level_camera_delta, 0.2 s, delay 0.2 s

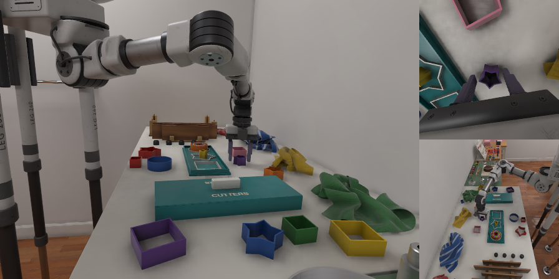R 120 247 852, 0 100 0, 100 0 -1, 57. Base. Camera 272, 1 21 98, 100 -4 0

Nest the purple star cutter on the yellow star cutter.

R500497500500500500482
